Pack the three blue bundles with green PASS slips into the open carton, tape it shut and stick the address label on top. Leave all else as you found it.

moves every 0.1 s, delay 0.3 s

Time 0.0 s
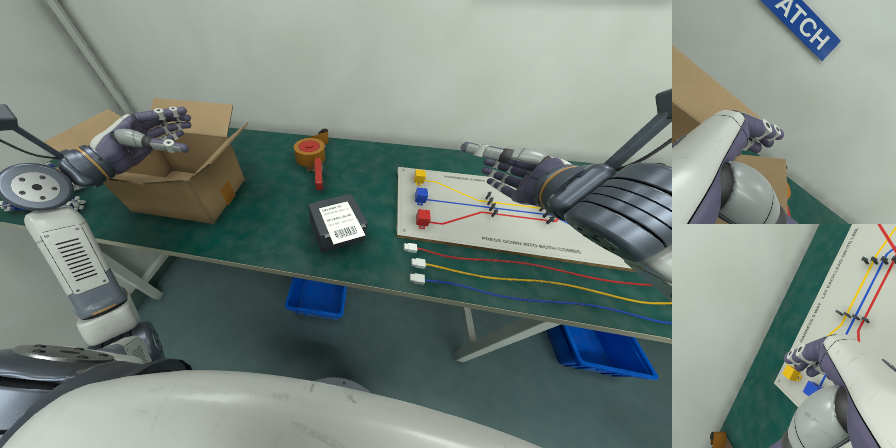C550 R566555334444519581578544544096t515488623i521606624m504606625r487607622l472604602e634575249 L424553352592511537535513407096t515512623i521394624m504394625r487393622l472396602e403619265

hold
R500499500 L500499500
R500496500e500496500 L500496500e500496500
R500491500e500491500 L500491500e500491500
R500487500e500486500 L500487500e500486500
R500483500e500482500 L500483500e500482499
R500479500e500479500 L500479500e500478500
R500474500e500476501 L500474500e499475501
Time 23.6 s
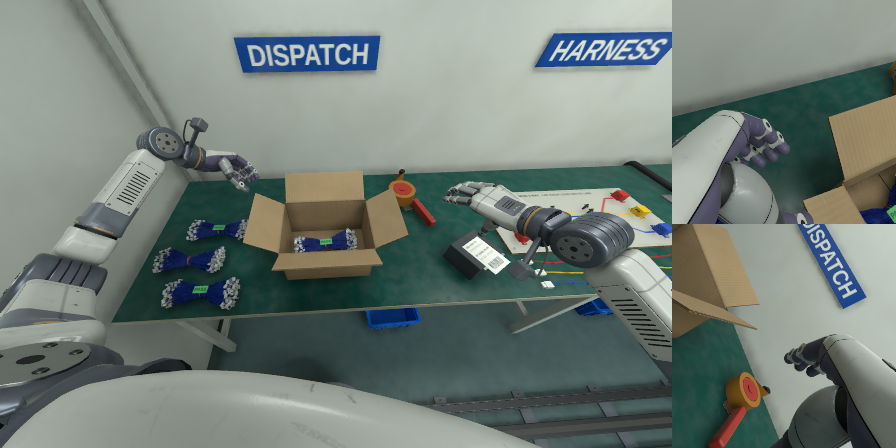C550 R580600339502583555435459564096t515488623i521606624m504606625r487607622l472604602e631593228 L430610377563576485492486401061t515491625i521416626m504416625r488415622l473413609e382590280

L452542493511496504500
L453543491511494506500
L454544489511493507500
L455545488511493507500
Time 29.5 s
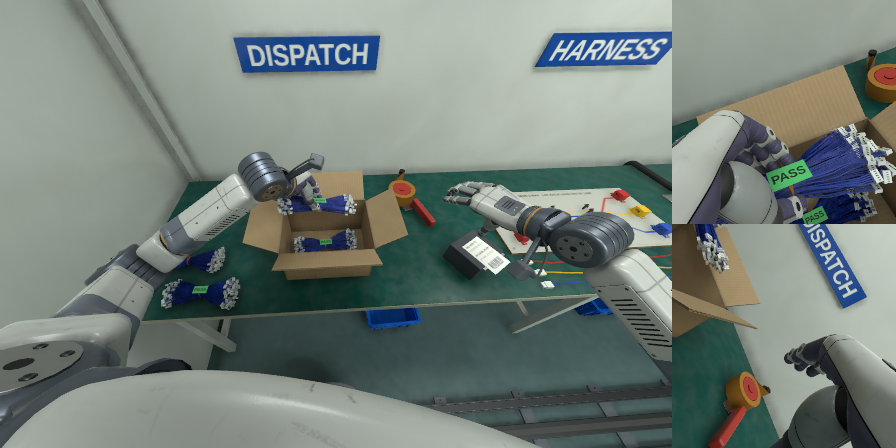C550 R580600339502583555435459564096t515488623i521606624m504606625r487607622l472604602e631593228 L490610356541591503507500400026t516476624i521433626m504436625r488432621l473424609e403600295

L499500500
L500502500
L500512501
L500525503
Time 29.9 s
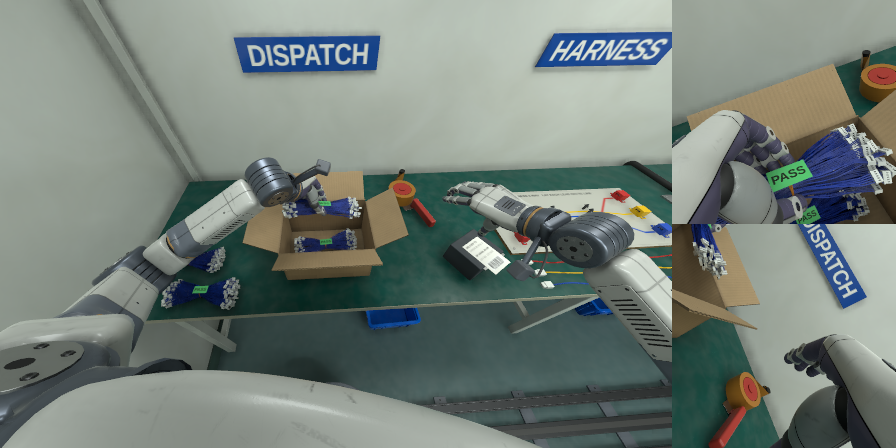C550 R580600339502583555435459564096t515488623i521606624m504606625r487607622l472604602e631593228 L491610356541591503506500400026t516476624i521433626m504436625r488432621l473424609e404600295

L500539505e497511488
L501548505e498513486
L501553504e499514484
L501553501e501515483
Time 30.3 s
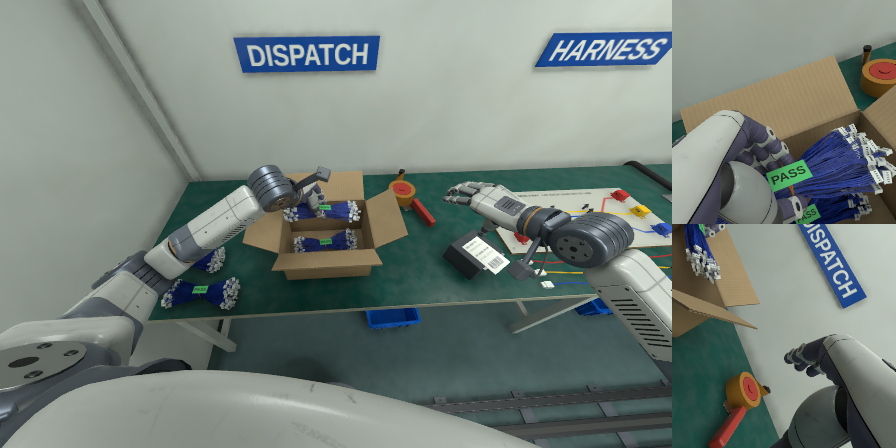C550 R580600339502583555435459564096t515488623i521606624m504606625r487607622l472604602e631593228 L491618357541591502506500400026t516476624i521433626m504436625r488432621l473424609e403602292

L500548500
L500542499
L499530500t499461483
L499520500
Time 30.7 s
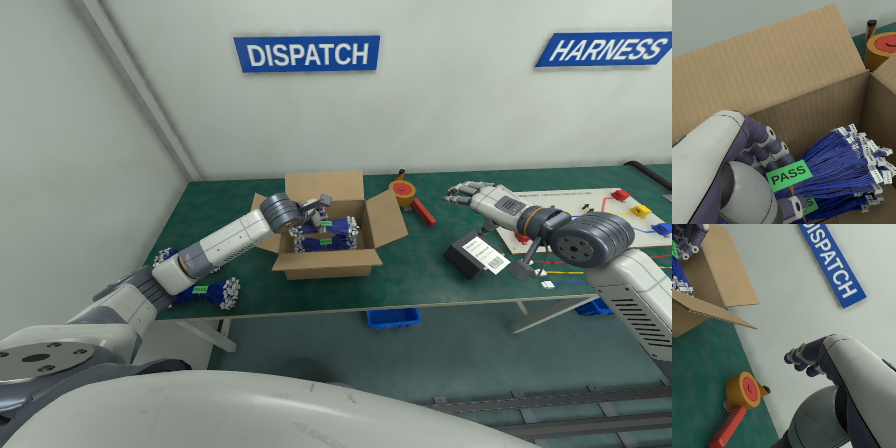C550 R580600339502583555435459564096t515488623i521606624m504606625r487607622l472604602e631593228 L491639357541591502506500400026t516476624i521433626m504436625r488432621l473424609e403608286

L500510500
L501505499i499523492
hold
hold
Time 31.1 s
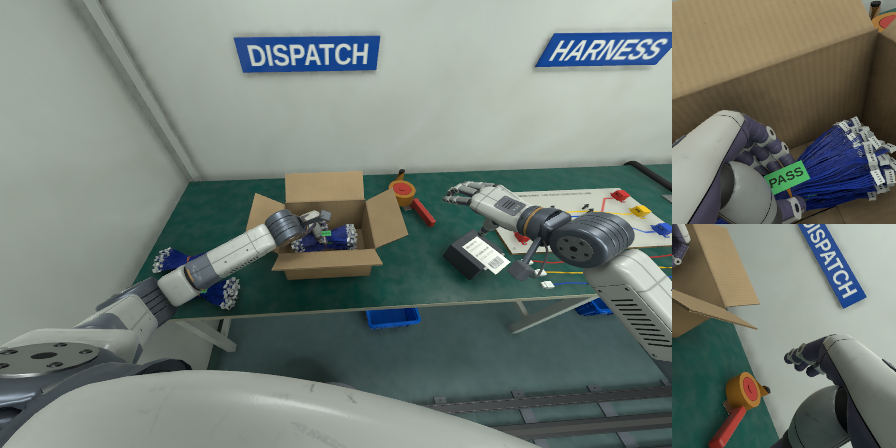C550 R580600339502583555435459564096t515488623i521606624m504606625r487607622l472604602e631593228 L491647358541591503506501400026t514476624i521434625m504436625r488431622l473424609e404611284

Lt500479494i501511497m500505498r500503499l500501500
Lt501500500i501500500m500500501r500500501l500499500
Lt500502500i501498500m500498500r500498500l500498500
Lt500503499i500495500m500495500r500495500l500495500
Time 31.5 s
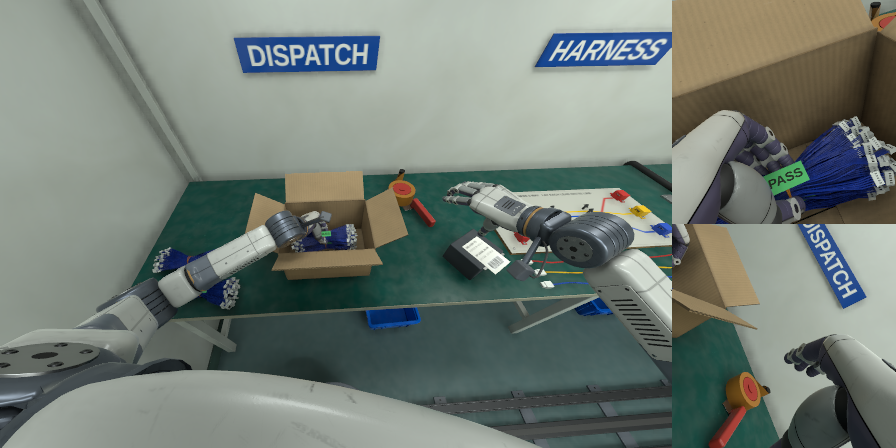C550 R580600339502583555435459564096t515488623i521606624m504606625r487607622l472604602e631593228 L491647358541591504506501400027t514477624i520434625m504436625r488431622l473424609e404611284

Lt500508499i500489500m500489499r500490499l500490500
Lt501516499i500480500m500482500r500484500l500485499
Lt501511500i500486500r500489500l500491499
Lt501505500i500494500l500499500
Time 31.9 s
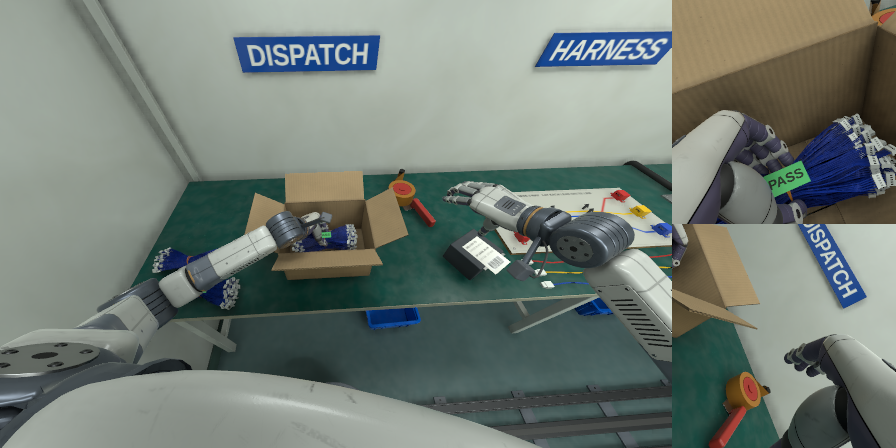C550 R580600339502583555435459564096t515488623i521606624m504606625r487607622l472604602e631593228 L491648357541591503506500400037t514482624i521429625m504431625r488426622l473418609e404611283

Ll500504501
hold
Lt500499500
hold
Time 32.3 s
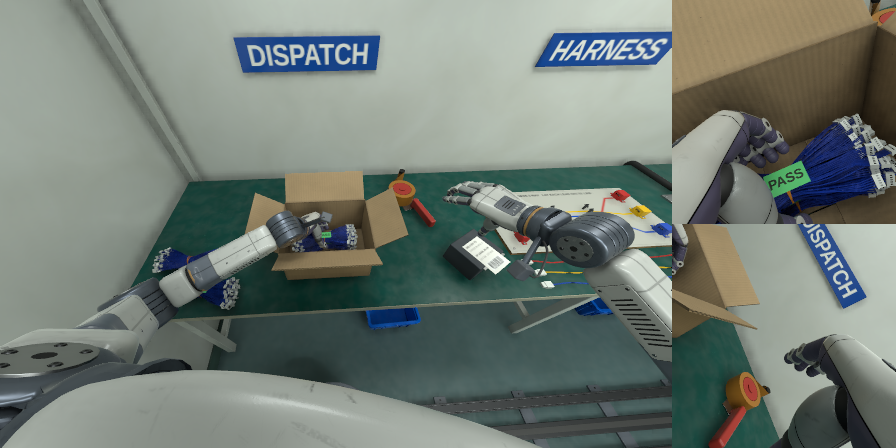C550 R580600339502583555435459564096t515488623i521606624m504606625r487607622l472604602e631593228 L491648357541591503506500400061t515492624i521416625m504416625r488415622l473412609e404611283

L500497500
L500493500
L500480501
L500462501
L499448501e496484516
L500442500e497481520
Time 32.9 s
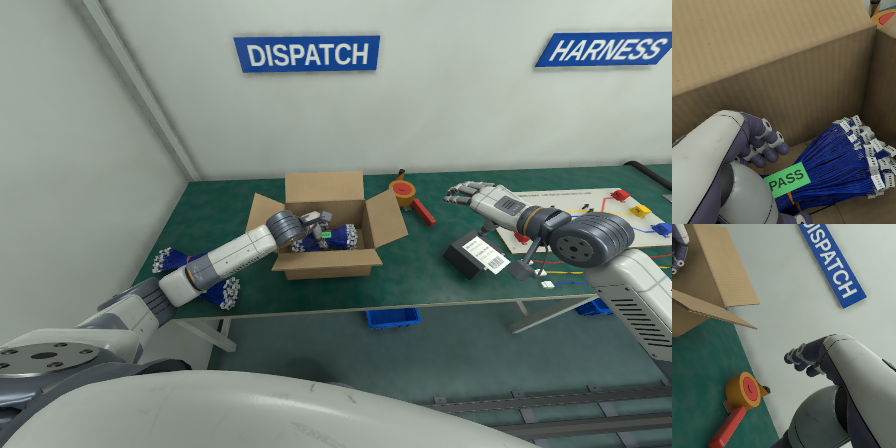C550 R580600339502583555435459564096t515488623i521606624m504606625r487607622l472604602e631593228 L491646357541591502506500400060t515491624i521416625m504416625r488415622l473413609e404610284

L500443500e499481520
L500445500e502482520
L500452500
L500462500
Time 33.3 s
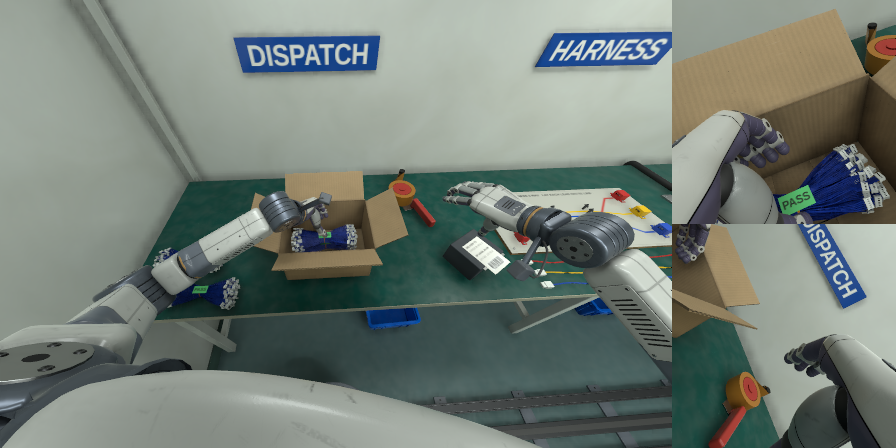C550 R580600339502583555435459564096t515488623i521606624m504606625r487607622l472604602e631593228 L491627358541591503507500400060t515491624i521416625m504416625r488415622l473413609e403604291

L500476499
L500489500
L500497500
hold
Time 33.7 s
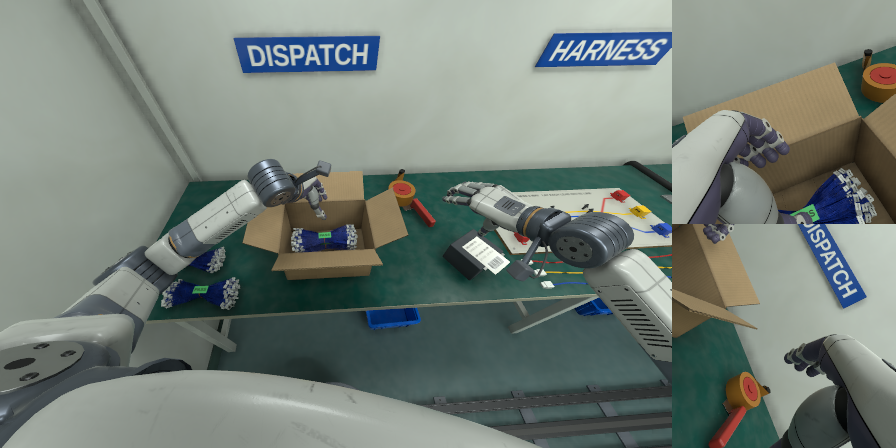C550 R580601339502583555435459564096t515488623i521606624m504606625r487607622l472604602e631593228 L491609358540591503506500400060t515491624i521416625m504416625r488415622l473413609e404599297

hold
B501498504
B502492514
B504484529
B506476544
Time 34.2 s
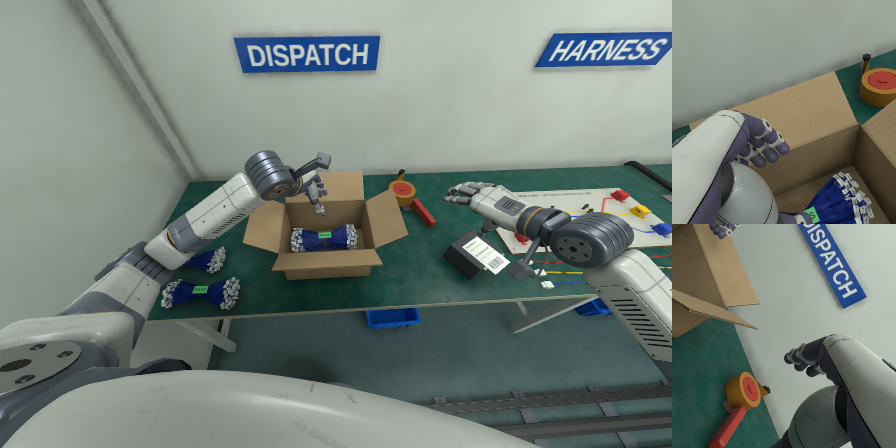C550 R580601339502583555435459564096t515488623i521606624m504606625r487607622l472604602e631593228 L491608357541591503506500400060t515491624i521416625m504416625r488415622l473413609e404598297

B506470557
B506464568
B505461573
B503459575
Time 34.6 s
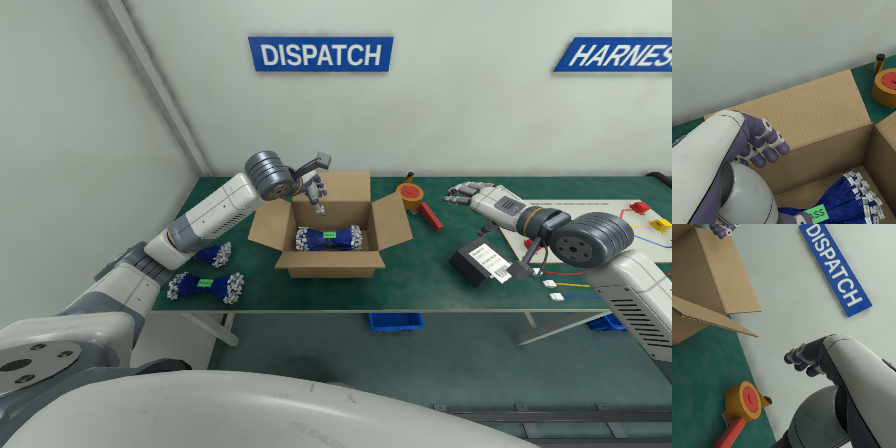C550 R580600339502583555435459564096t515488623i521606624m504606625r487607622l472604602e633593231 L491608358541591503506500400060t515491624i521416625m504416625r488415622l473413609e405598295

B501460574
B499463568
B497469558
B497475547
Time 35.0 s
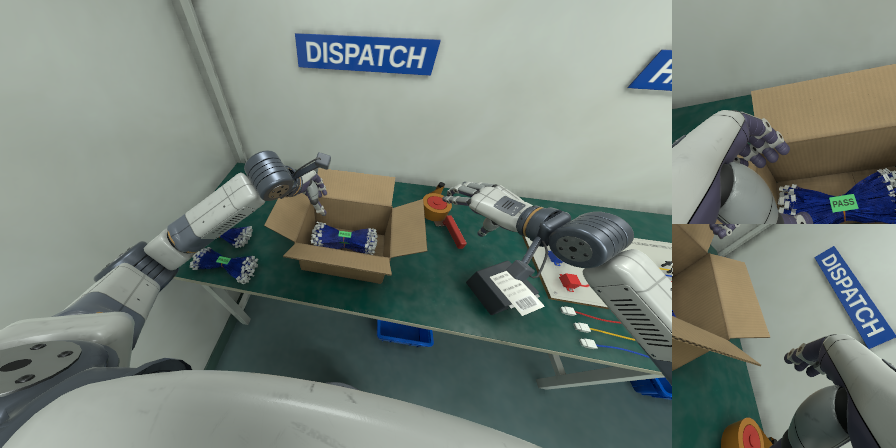C550 R580601339502584555435459564096t515488623i521606624m504606625r487607622l472604602e633593231 L491608357541591503506500400060t515491624i521416625m504416625r488415622l473413609e404598294

B497483533
B498491518
hold
hold
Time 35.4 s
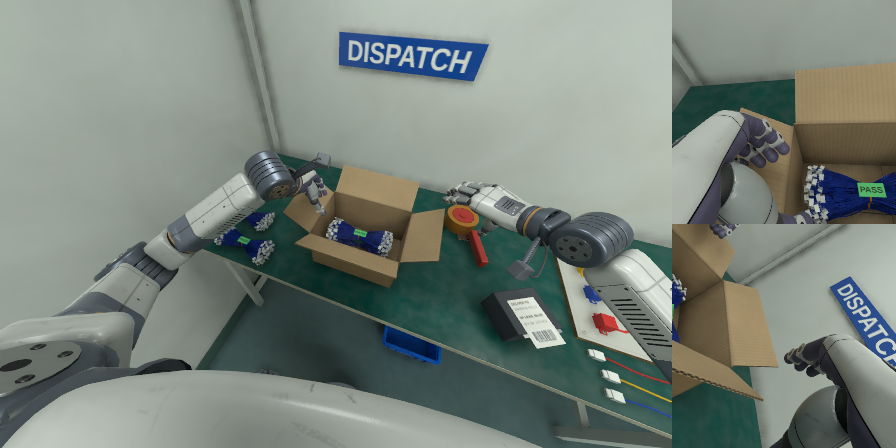C550 R580600339502583555435459564096t515488623i521606624m504606625r487607622l472604602e631593229 L491608358541591503506500400060t515491624i521416625m504416625r488415622l473413609e404599296

hold
hold
hold
L489493498503500505500
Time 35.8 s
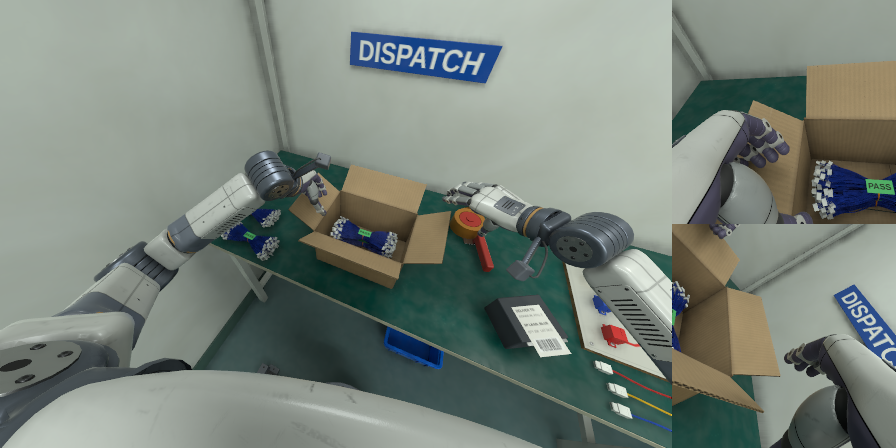C550 R580601339502583555435459564096t515488623i521606624m504606625r487607622l472604602e631593228 L491608357541591503506500400060t515491624i521416625m504416625r488415622l473413609e405598297

L474486497506500510500
L457486497508502517500
L447493498509505522500
L443507500508509525500
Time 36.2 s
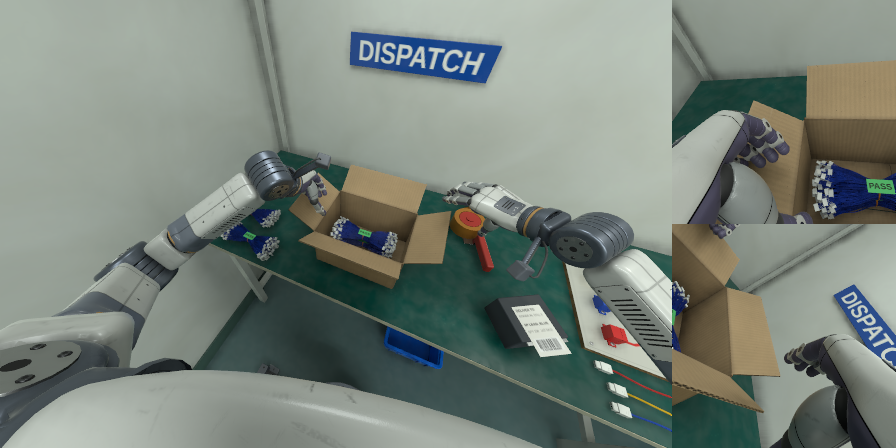C550 R580601339502583555435459564096t515488623i521606624m504606625r487607622l472604602e631593228 L488606357537593505506502400060t515491624i521416625m504416625r488415622l473413609e402596297

L445520502506512525500
L448533503504514523500
L452540503504515521500
L455544502504515519500e470481470
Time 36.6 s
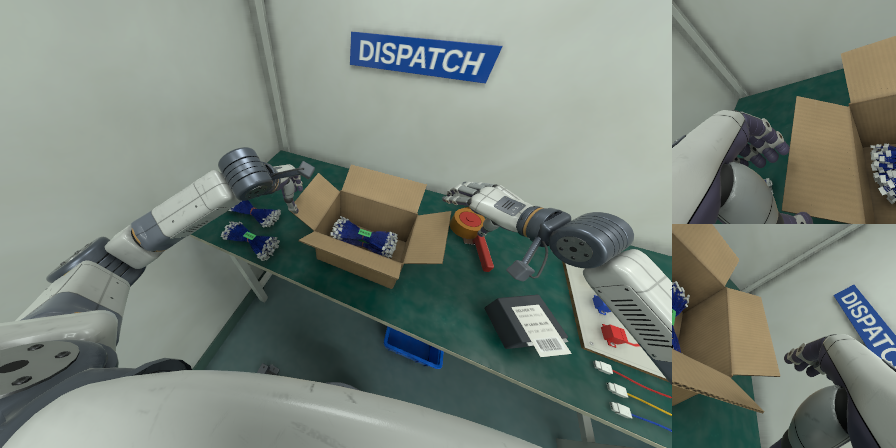C550 R580600339502583555435459564096t515488623i521606624m504606625r487607622l472604602e631593228 L467606357510599513496514401060t515491624i521416625m504416625r488415622l473413609e388588290

L456547502505515517500
L458548503506513515500
L459549504507512513500
L459549505508511512500
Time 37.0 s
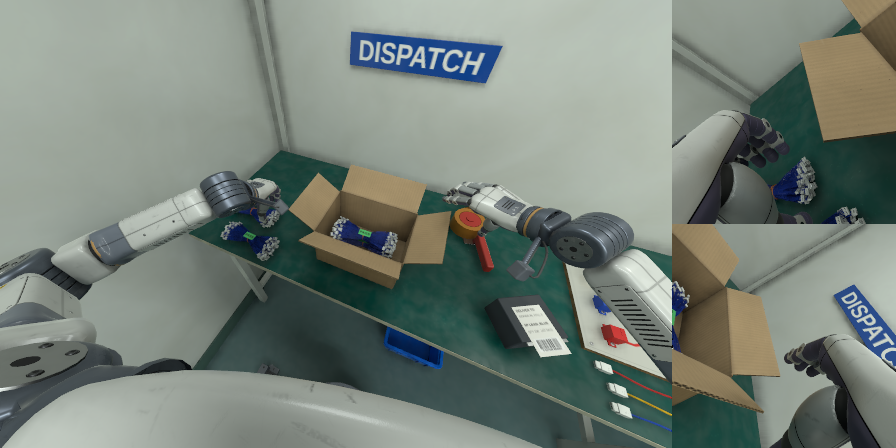C550 R580601339502583555435459564096t515488623i521606624m504606625r487607622l472604602e631593228 L448621358486597519472515405060t515491624i521416625m504416625r488415622l473413609e377581279

L460546506508509511500
L474530504505506507500
hold
L499501500
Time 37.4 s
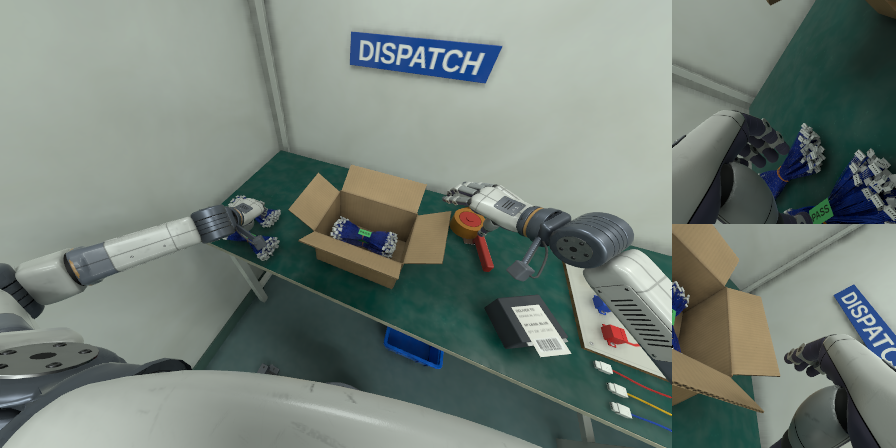C550 R580601339502583555435459564096t515488623i521606624m504606625r487607622l472604602e631593228 L431640360473591531455517412060t515491624i521416625m504416625r488415622l473413609e372578270

hold
hold
L500507502501498500500t500494500i500505500m500505500r500505500l500505500
L499516503501497500500
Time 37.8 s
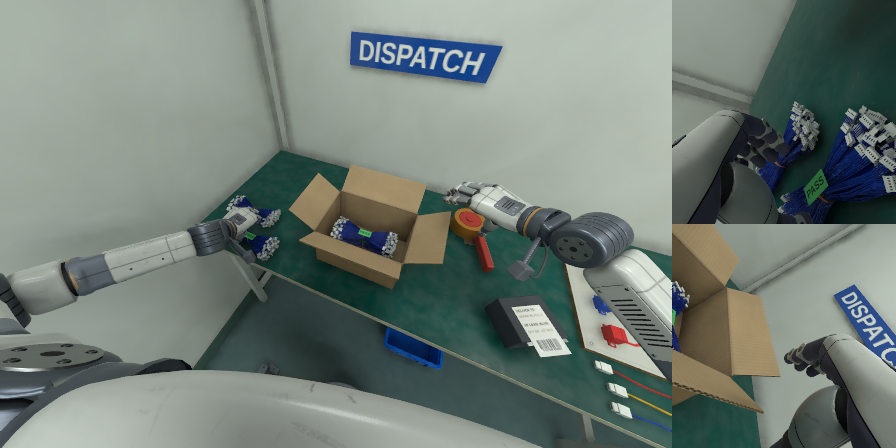C550 R580601339502583555435459564096t515488623i521606624m504606625r487607622l472604602e631593228 L426645361470589535451517415060t515491624i521416625m504416625r488415622l473413609e372578269

L499524503500496500500t500494500i500505500m500505500r500505500l500504500
L498525504500496500500t500495500i500505500m500505500r500505500l500504500
L498524503i500505500m500505500r500505500l500504500
L498521503t500497500i500505500m500504500r500505500l500504500
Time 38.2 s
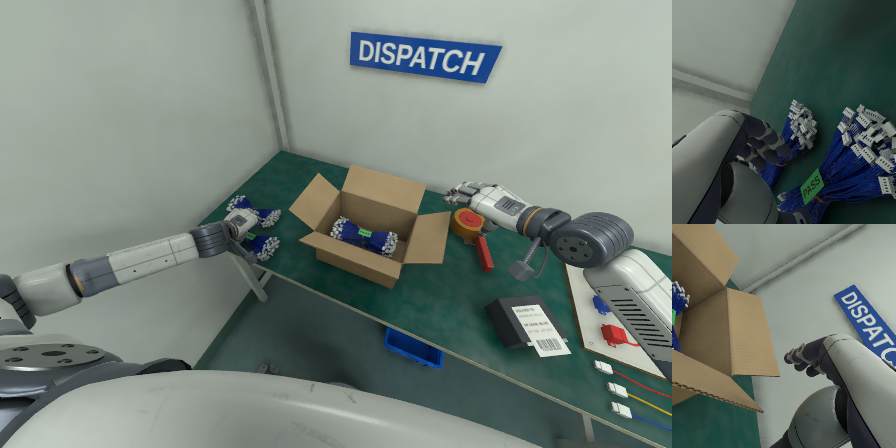C550 R580600339502583555435459564096t515488623i521606624m504606625r487607622l472604602e631593228 L426649362469588535453518414051t515486624i521420625m504420625r488419622l473417609e373582270

L498516503t500497500i501505500m500504500r500506500l499504500
L498512502t500497500i501505500m500504500r500506500l499504500
Lt500497500i500505500m500504500r500506500l500504500
L500502500t500497500i500505500m500504500r500506500l500505500
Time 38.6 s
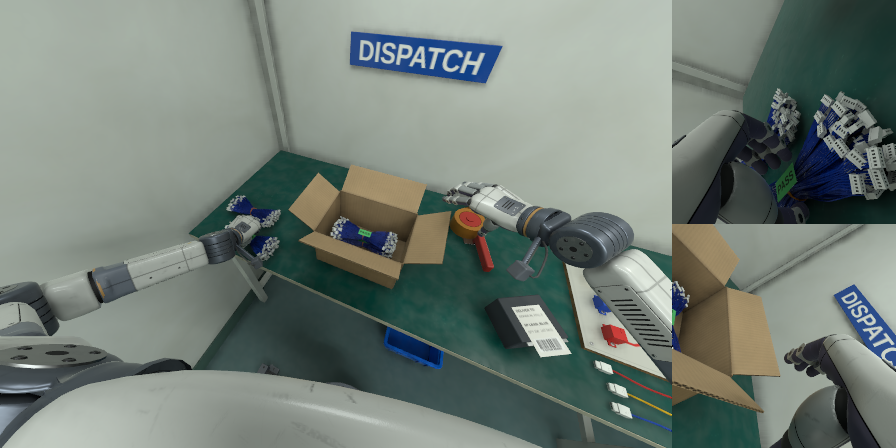C550 R580601339502583555435459564096t515488623i521606624m504606625r487607622l472604602e631593228 L425658363468588534455518412041t515482624i521426625m504426625r488425622l473422609e376588270

L500501500t500497500i500505500m500504500r500501499l500505500
Lt500497500i500505500m500504500r500500499l500505500
Lt500501500i499500500m500504500l500505500
Lt501500500i500501499m500499500l500506500
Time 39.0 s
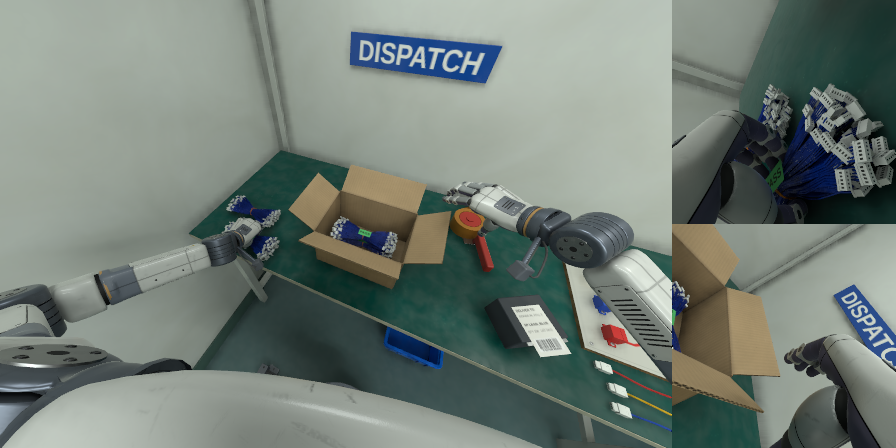C550 R580601339502583555435459564096t515488623i521606624m504606625r487607622l472604602e631593228 L425660363468588534455518412033t515479624i521432625m504431625r488431622l472428609e376589270

Lt502485497i500509498m500503499r500501500
Lt503470491i500517495m500507497r500503499
Lt505461485i499521492m500511496r500505499
L500499500i499521492
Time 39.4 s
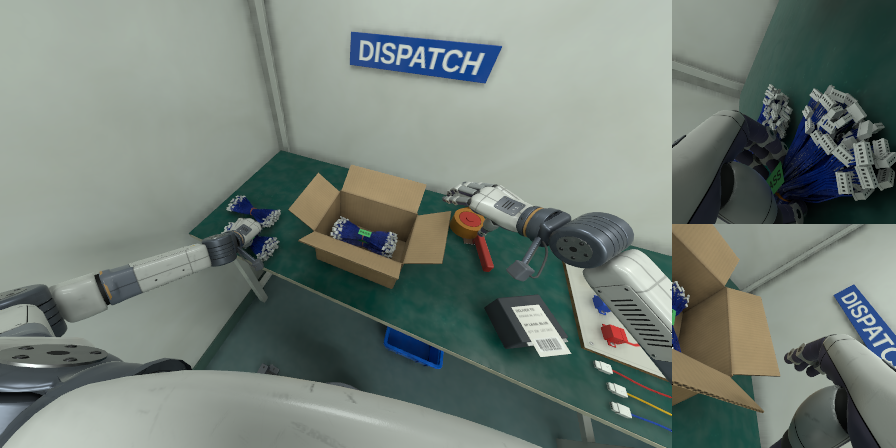C550 R580601339502583555435459564096t515488623i521606624m504606625r487607622l472604602e631593228 L425660363468588534455518412032t514479624i521433625m504432625r488431621l472434609e376589270

L500494500t505463485i499523491m500512496l500502500
L500487500r500504499
L500475501500499500500e493484503
L501465502m501511496e492479505
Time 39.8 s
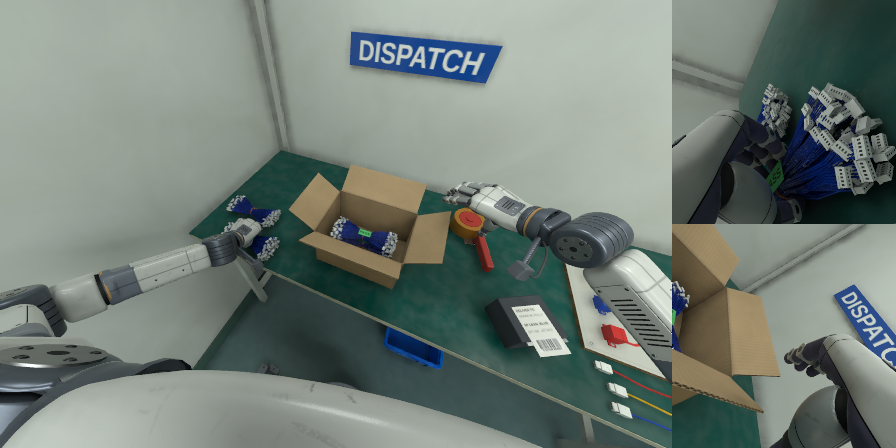C550 R580601339502583555435459564096t515488623i521606624m504606625r487607622l472604602e631593228 L425660363468588534455517412026t515475623i521434625m504433625r488432621l473436609e376588270

L503453511499499499500
L507446520499499497500
L510440526499499496500
L514441524499499496500t502463485
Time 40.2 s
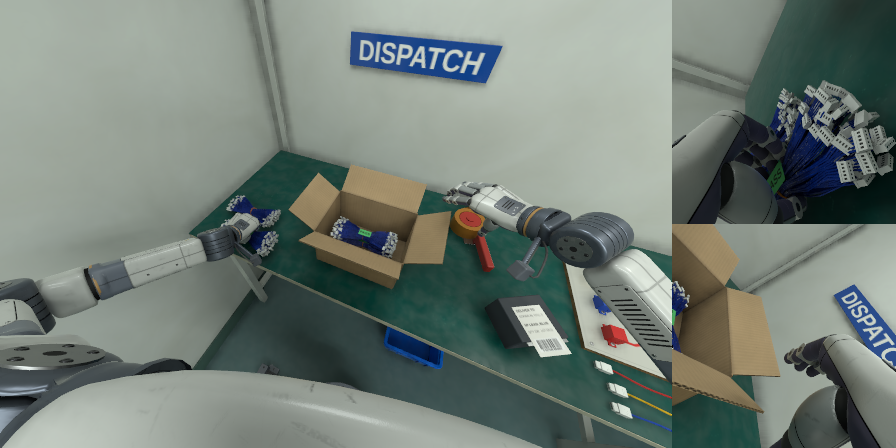C550 R580600339502583555435459564096t515488623i521606624m504606625r487607622l472604602e631593228 L425650364468589534456517412026t516475624i521434625m504434625r487434621l473438609e374582271

L519440521498499497500
L525442517498499497500
L533446512498499498500
L540450507498499500500
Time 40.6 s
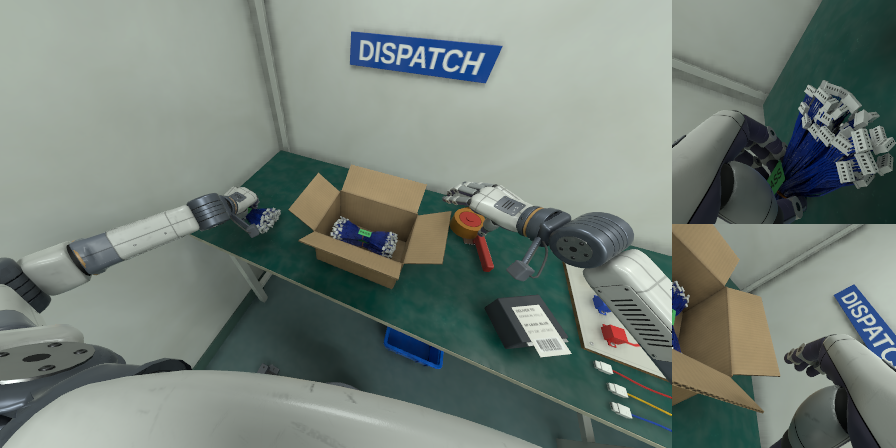C550 R580601339502583555435459564096t515488623i521606624m504606625r487607622l472604602e631593228 L429628373472591532458518411026t516475624i521434625m504434625r487434621l473438609e375577278

L549459500498499501500e530505538
L555467494498499502500
L560477488498499502500
L561485484t501463485
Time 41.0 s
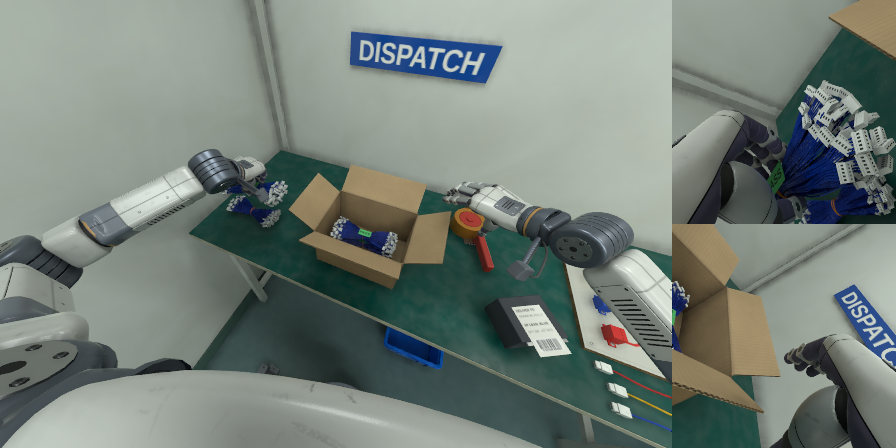C550 R580601339502583555435459564096t515488623i521606624m504606625r487607622l472604602e631593228 L442607377473592529460516410026t516475624i521434625m504434625r487434621l473438609e384579290

L562493483499500502500
L564498482499501502500
L564501484e552508527
L563504485500501501500e552506523
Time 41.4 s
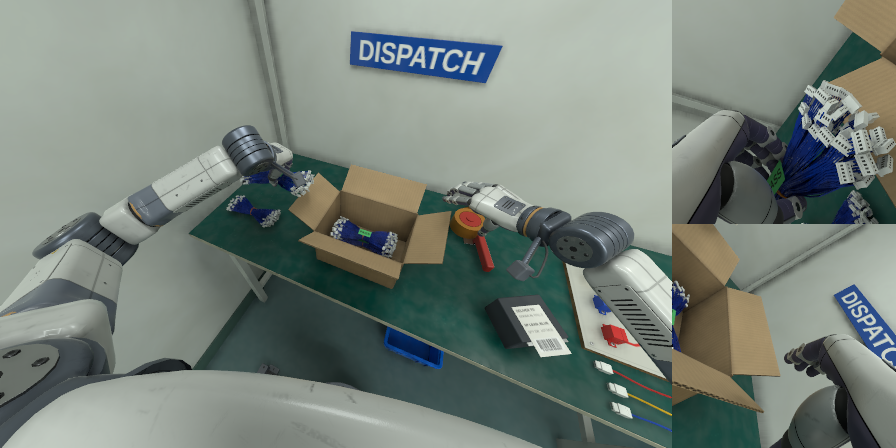C550 R580600339502583555435459564096t515488623i521606624m504606625r487607622l472604602e631593228 L465599372471592526460513409026t516475624i521435625m504434625r487434621l473438609e400582304

L563507485500501501500e554506519
L563510486500501501500e556507515
L562513486500501502500e558507511
L561517486500500503500e558506507
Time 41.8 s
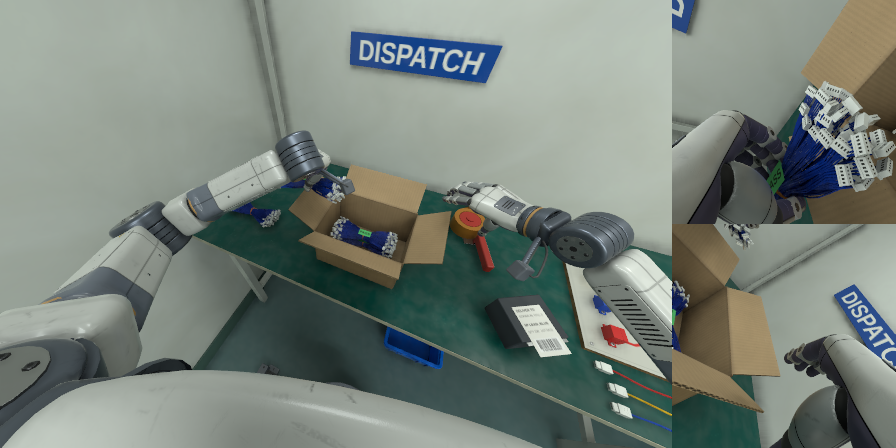C550 R580600339502583555435459564096t515488623i521606624m504606625r487607622l472604602e631593228 L489600366469591526459512410026t515475624i521435625m504434625r487434621l473438609e421586314

L557520485499499504500e557505503
L550519485499499503500e551504500
L532513489500499502500
L514505495
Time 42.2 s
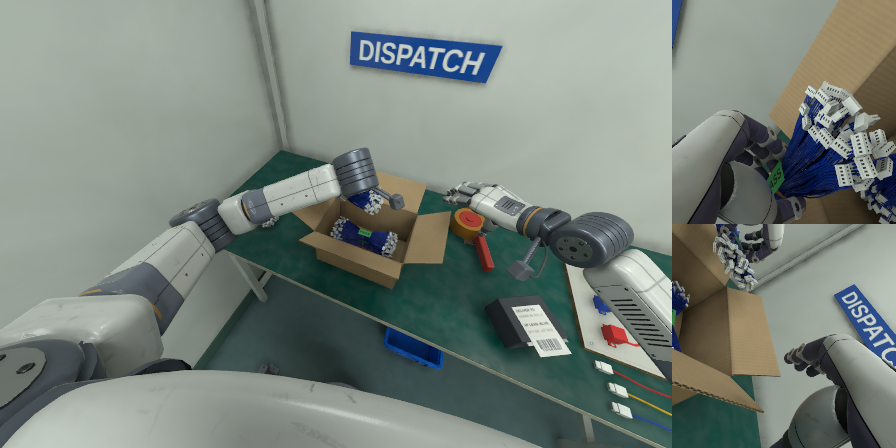C550 R580601339502584555435459564096t515488623i521606624m504606625r487607622l472604602e631593228 L513606361466590526458510410026t515475624i521435625m504434625r487434621l473438609e443588317

hold
hold
hold
hold
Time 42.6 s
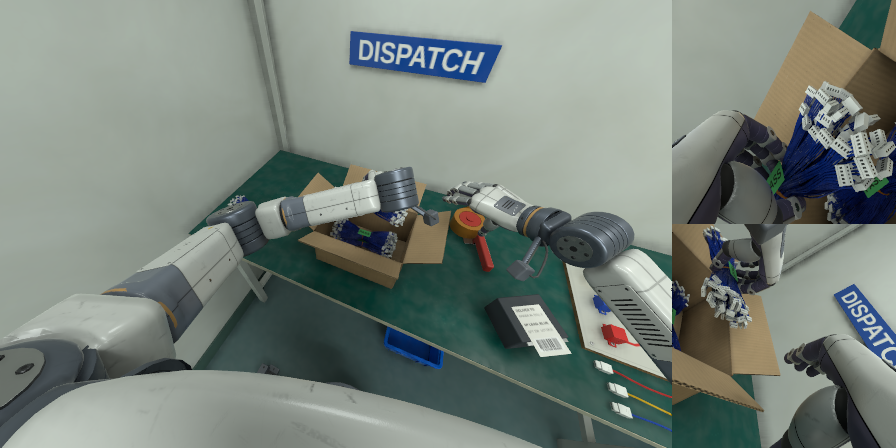C550 R580600339502583555435459564096t515488623i521606624m504606625r487607622l472604602e631593228 L524610358463589525459509409026t515475624i521435625m504434625r487434621l473438609e451589317

L501512502
L502526503
L503541504
L504547504
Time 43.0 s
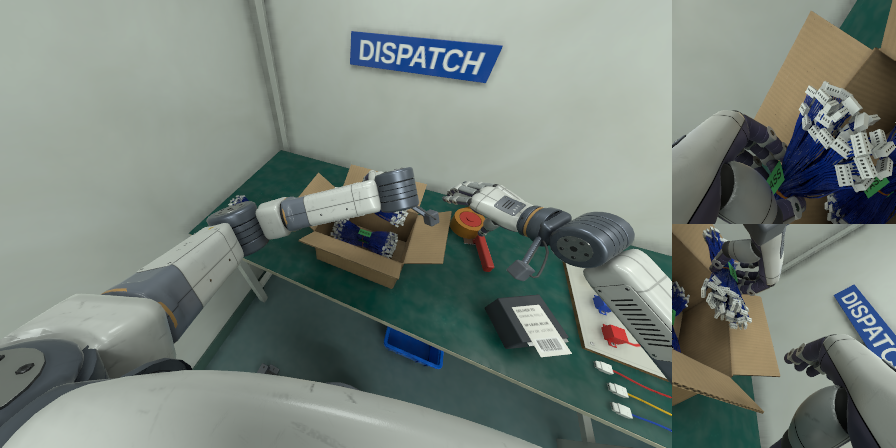C550 R580600339502583555435459564096t515488623i521606624m504606625r487607622l472604602e631593228 L524610358464590525459509409026t515475624i521435625m504434625r487434621l473438609e451589317

L502550503
L501545501e498515490
L500533500e498509494
L500521499
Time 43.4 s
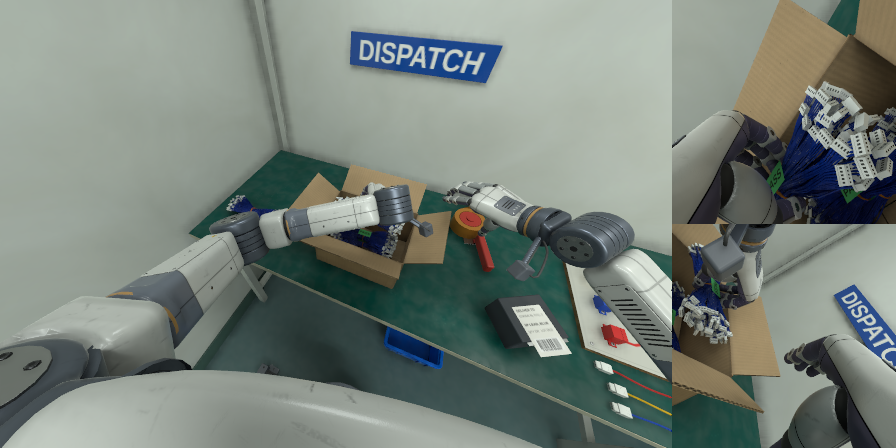C550 R580600339502583555435459564096t515488623i521606624m504606625r487607622l472604602e631593228 L525626360463590525459509409026t515475624i521435625m504434625r487434621l473438609e451596313

L500509500t501463484r501502500
hold
hold
hold
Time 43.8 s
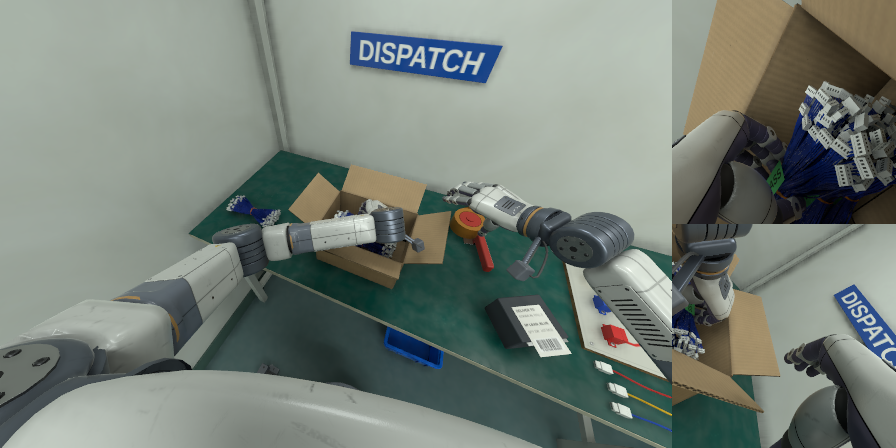C550 R580600339502583555435459564096t515488623i521606624m504606625r487607622l472604602e631593228 L525638360463590525459509409026t515475624i521435625m504434625r487434621l473438609e451599311

L500500499t500480495i499512497m500506498r500502500
Lt501500500i500501500m500501500r500501500
Lt500502500i500498500m500498500r500498500l500498500
Lt500503500i500496500m500496500r500495500l500495500
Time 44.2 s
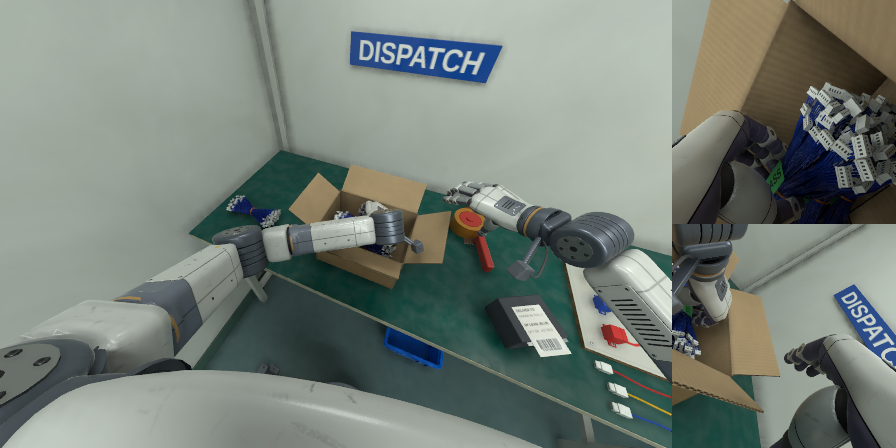C550 R580600339502583555435459564096t515488623i521606624m504606625r487607622l472604602e631593228 L525638360463590525459509409026t514475624i521434625m504434625r488433621l473438609e451599311

Lt500508500i500490500m500489500r500489500l500486500
Lt500520499i500478499m500482500r500483501l498475500
Lt500528500i500470500m500475501r500472501l497470496
Lt500526499i500475499m500472500r500477501l500479495
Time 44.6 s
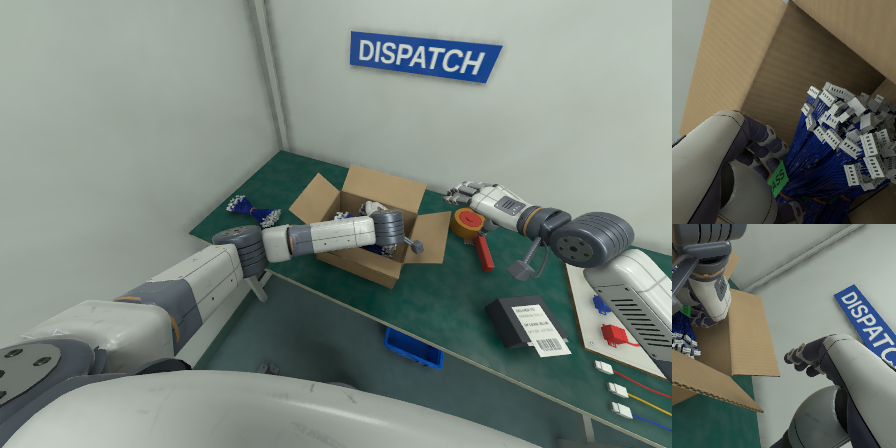C550 R580600339502583555435459564096t515488623i521606624m504606625r487607622l472604602e631593228 L525638360464590525459509409036t515480624i521429626m504429625r488428621l473432609e451599311

Lt500515499m500479499r500484499l502486493
Lt500506499i500493499m500489499r500490499l502492496
Ll500494497
hold
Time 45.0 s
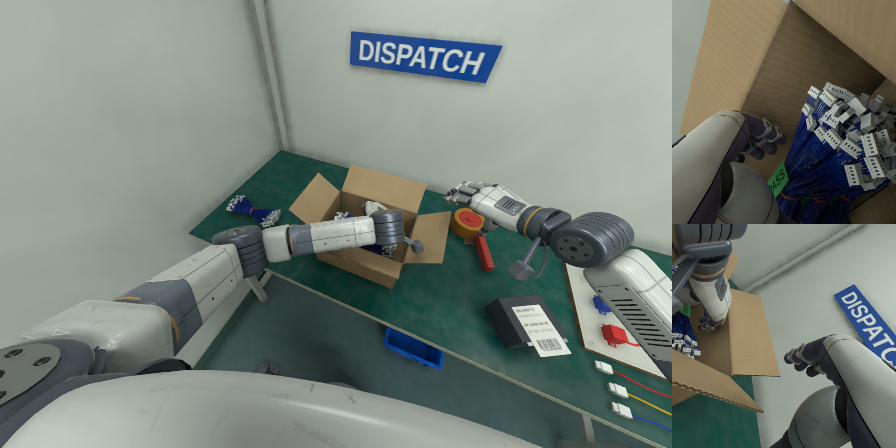C550 R580600339502583555435459564096t515488623i521606624m504606625r487607622l472604602e631593228 L525638360464590525459509409096t515511623i521398625m504397626r488400623l472402606e451599311

hold
hold
L500497500
L500493500
L500478501
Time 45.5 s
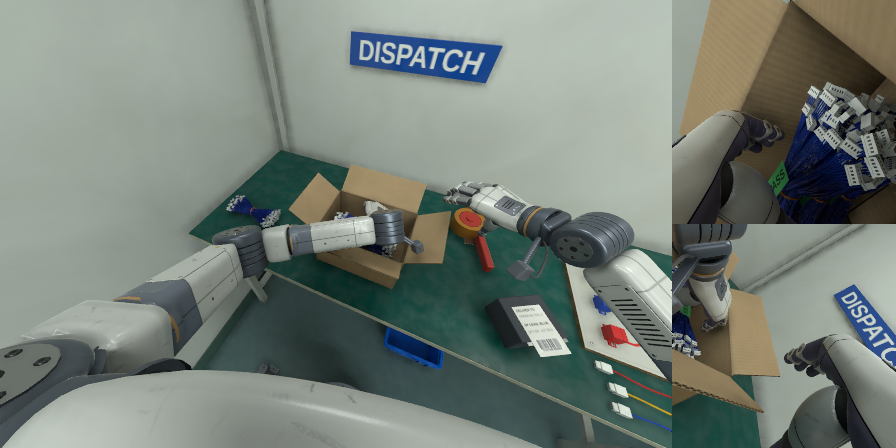C550 R580600339502583555435459564096t515488623i521606624m504606625r487607622l472604602e631593228 L525638360464590525459509409096t515512623i521396625m504394625r488394622l472396602e451599311

L500458501
L489450502496502499500
L468460504488507497500e465483510
L449473506483512494500e440487504
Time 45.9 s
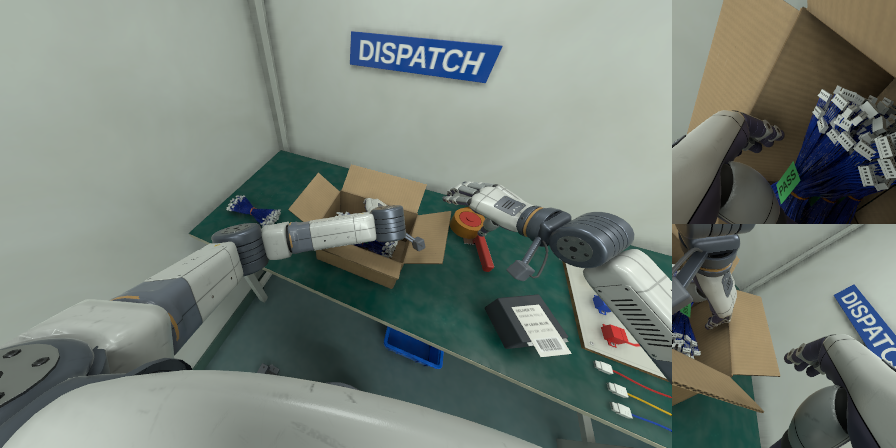C550 R580600339502583555435459564096t515488623i521606624m504606625r487607622l472604602e631593228 L525630360464590525459509409096t515512623i521396625m504394625r488394622l472396602e451597312

L442475508483516489500e429489497
L443474508485517485500e428490490
L445472509487518483500
L446472510489519482500
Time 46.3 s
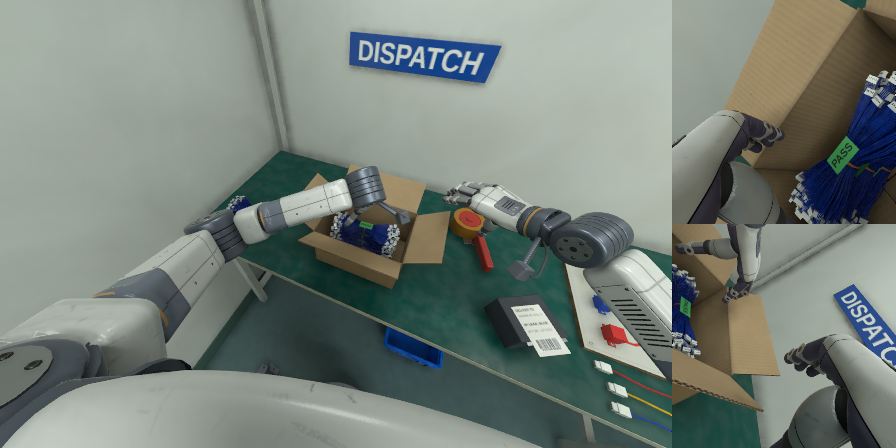C550 R580601339502583555435459564096t515488623i521606624m504606625r487607622l472604602e631593228 L510618361473595513447497415096t515512623i521396625m504394625r488393622l472396602e432592314

L445475511490519480500
L442481513491518479500
L440488514493516479500
R498503503 L441496514494515480500
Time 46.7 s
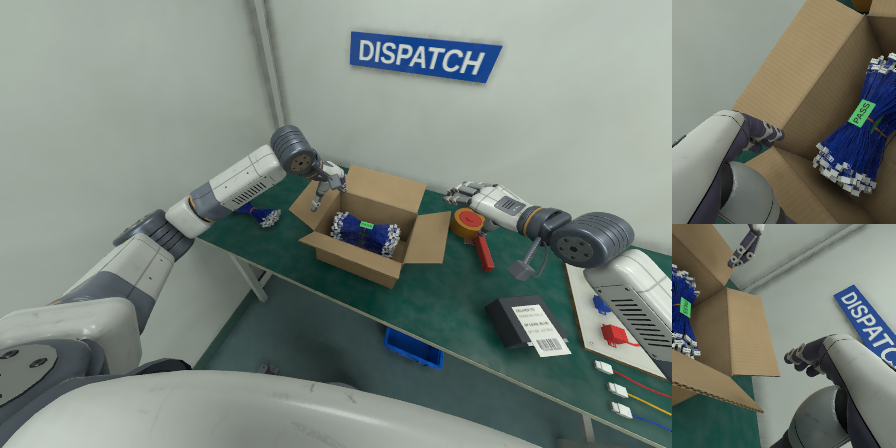C550 R580600339502583555435459564096t515488623i521606624m504606625r487607622l472604602e631593228 L490607364498600502427500431096t515512623i521396625m504394625r488393622l472396602e407587307

R495508507 L441506512495515480500
R490514513 L445518508496516480500
R486518517 L451531501497517480500
R483521520 L463540493499519482500
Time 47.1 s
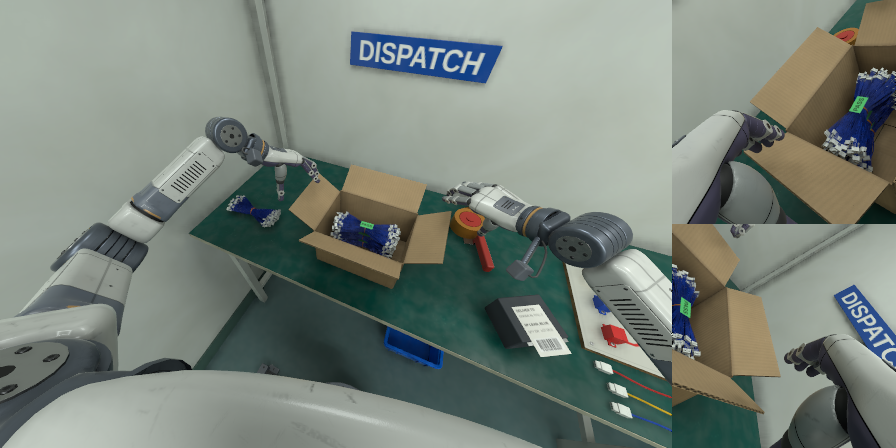C550 R579602340502583555435459564096t515488623i521606624m504606625r487607622l472604602e630594229 L468604369525597491417517447096t515512623i521396625m504394625r488393622l472396602e394587297

R483522521 L477545484500520483500
R487518516 L490536484501517488500
R493510508 L498519490501510494500
hold
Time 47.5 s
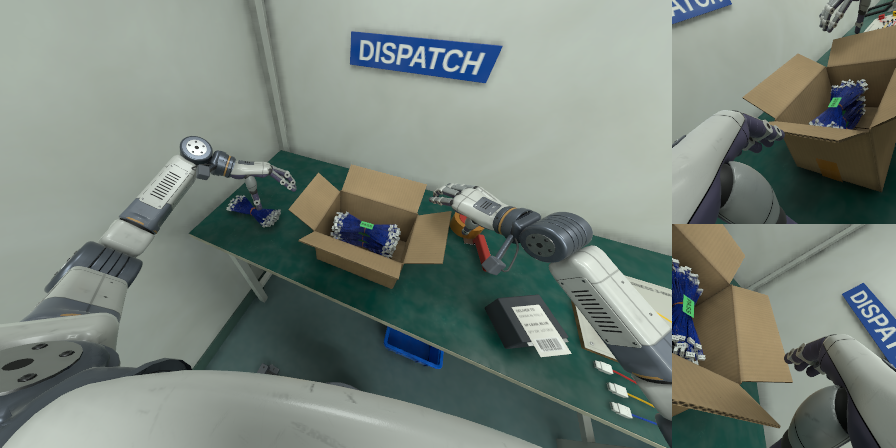C550 R573609347502584555435459564096t515488623i521606624m504606625r487607622l472604602e624601236 L454618366545587481413537468096t515512623i521396625m504394625r488393622l472396602e394594292

hold
L500500499
L502499499
R500500501 L511492495
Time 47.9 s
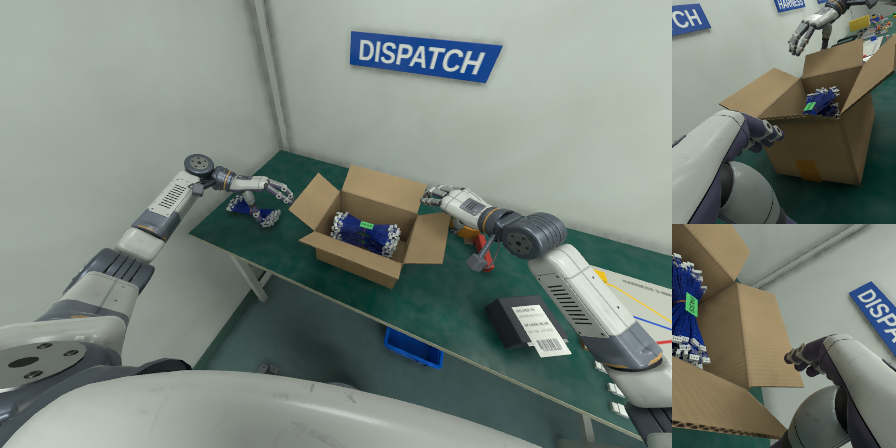C550 R571612349502583555435459564096t515488623i521606624m504606625r487607622l472604602e622603238 L453622363548585478413542476096t515512623i521396625m504394625r488393622l472396602e396596292

L522484490
L529479486500500501500
R499498500500499500500 L531479485501500502500
R490491504500498500500 L532482486502501503500i500497499
